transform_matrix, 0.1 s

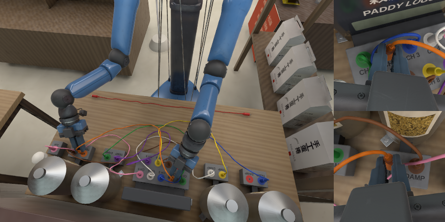R 693 -366 877, 64 19 -74, 29 -96 0, 12. L 747 43 886, 60 -29 -74, -44 -90 0, 12. Base. Camera 817 39 1541, -47 -8 -88, -14 99 -2
right matrix: 0.711 0.290 0.640 0.693 0.215 -0.957 0.194 -0.366 0.669 -0.001 -0.743 0.877; gripper: 0.012
left matrix: 0.667 -0.437 0.604 0.747 -0.325 -0.900 -0.291 0.043 0.670 -0.002 -0.742 0.886; gripper: 0.012
base: 0.000 0.000 0.000

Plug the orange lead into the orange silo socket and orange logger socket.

right matrix: 0.712 0.287 0.641 0.693 0.213 -0.958 0.192 -0.366 0.669 0.000 -0.743 0.865; gripper: 0.000
left matrix: 0.667 -0.437 0.603 0.746 -0.325 -0.900 -0.291 0.044 0.670 -0.002 -0.742 0.873; gripper: 0.000
